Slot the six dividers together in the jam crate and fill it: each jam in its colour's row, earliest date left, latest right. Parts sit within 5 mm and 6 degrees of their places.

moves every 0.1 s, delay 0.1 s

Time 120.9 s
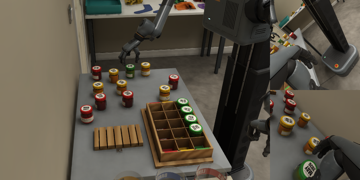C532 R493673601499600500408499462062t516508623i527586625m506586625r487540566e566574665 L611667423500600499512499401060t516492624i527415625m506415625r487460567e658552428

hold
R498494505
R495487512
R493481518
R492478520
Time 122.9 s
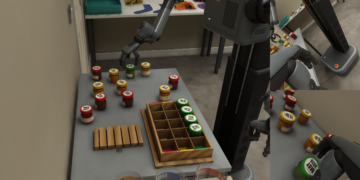C532 R493679602499600500408499462062t516508623i527586625m506586625r487540566e566578664 L611667423500600499512499401060t516492624i527415625m506415625r487460567e658552428

R500505501t500512500i499489500m500488500
Rt500511500i499489500m500488500
Rt501500500i500499500m500500499
Rt501507499i500498499m500498499r500500499
Rt502516498i500494499m500495498r500500497
Rt502520497i499491499m500492498
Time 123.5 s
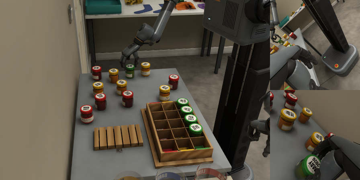C532 R493681603499600500408499462050t516513624i527580625m506579625r487540566e567581664 L611667423500600499512499401060t516492624i527415625m506415625r487460567e658552428

Rt501518497i499490499m500491498r500500497
R500495500t501520497i499488499m500489498r500500497
R500486499
R498474494500497500500r500500497
R497463487500494500500
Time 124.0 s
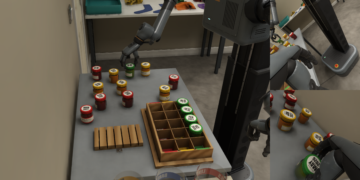C532 R492678603499600500408499462047t516515624i526579625m506578625r487541562e567578664 L611667423500600499512499401060t516492624i527415625m506415625r487460567e658552428

R494462474500493500500i499489498r500500497
R491468462500493500500
R489474455500494500500
R491481451500494500500t503521496r500501499
R494487448500495500500
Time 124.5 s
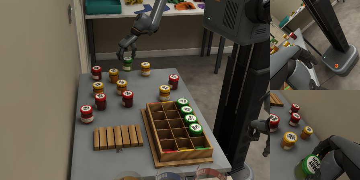C532 R489661587499600500413499451047t516515624i526579625m506577625r487541558e556565661 L611667423500600499512499401060t516492624i527415625m506415625r487460567e658552428

R496490446500495500500
R499492445500495500500r500501499
R502494444500496501500
R504496445500497501500e477541471
R506497446500497501500e477536467
